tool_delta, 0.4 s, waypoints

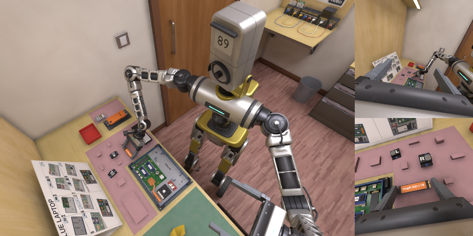R -323 1002 498, -53 71 -46, -65 1 76, 87. L 105 490 99, -82 7 57, 58 3 82, 110. Base. Camera 1020, -2 80 60, 100 3 0

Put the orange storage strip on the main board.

R501500499500500500500 L500500500 B500500500
